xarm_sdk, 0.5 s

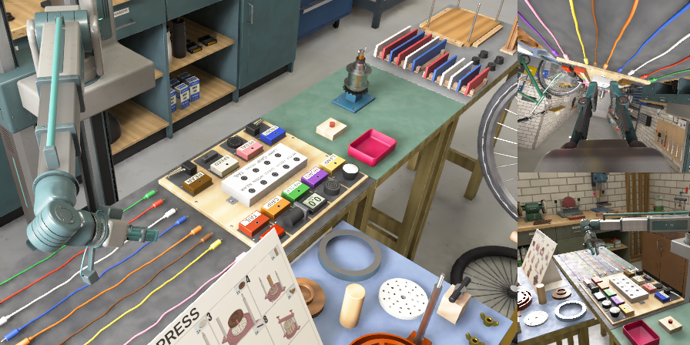R 664 -245 95, 7 79 -61, -96 -12 -26, 20. Camera 1369 -743 960, -49 60 -63, 75 66 5
arm.set_servo_cartesian([664.1, -244.9, 95.4, -156.7, 48.4, -65.1])
arm.set_gripper_position(178)

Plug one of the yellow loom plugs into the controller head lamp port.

arm.set_servo_cartesian([726.3, -161.3, 62.6, -178.4, 61.7, -88.6])
